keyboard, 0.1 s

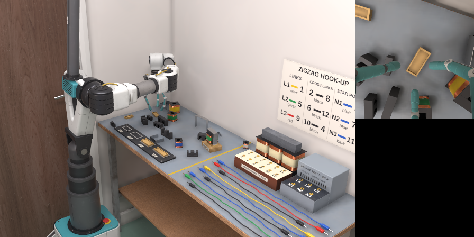R -124 981 2291, -1 100 -1, 92 1 40, 59, tips 0 -36 199, 31 18 199, -31 18 199. Base. Camera 1837, 0 42 91, 100 0 0

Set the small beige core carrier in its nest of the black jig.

> f4 w2
